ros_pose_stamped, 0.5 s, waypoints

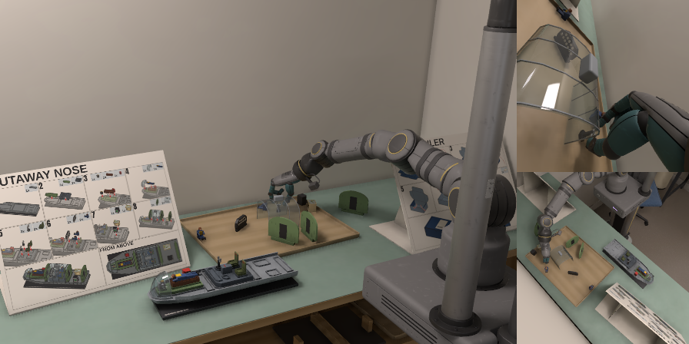R 716 96 38, 25 -2 -97, 59 79 13, 12, tips 13 22 104, 13 56 106, 5 37 62. Base. Camera -670 864 710, 84 -42 -34, -44 -90 2
pose: {position: {x: 0.7157, y: 0.0960, z: 0.0384}, orientation: {x: 0.320, y: 0.939, z: 0.030, w: 0.121}}
gripper: {position: 0.0117}
thumb: {thumb_x: 0.0126, thumb_y: 0.0222, thumb_z: 0.1042}
index: {index_x: 0.0130, index_y: 0.0559, index_z: 0.1055}
middle: {middle_x: 0.0054, middle_y: 0.0371, middle_z: 0.0621}
base: {forward: 0.0000, left: 0.0000, turn_left: 0.000}

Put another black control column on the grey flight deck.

pose: {position: {x: 0.7160, y: 0.0955, z: 0.0354}, orientation: {x: 0.320, y: 0.939, z: 0.030, w: 0.121}}
gripper: {position: 0.0012}
thumb: {thumb_x: 0.0127, thumb_y: 0.0271, thumb_z: 0.1042}
index: {index_x: 0.0135, index_y: 0.0465, index_z: 0.1056}
middle: {middle_x: 0.0055, middle_y: 0.0363, middle_z: 0.0623}
base: {forward: 0.0000, left: 0.0001, turn_left: 0.000}
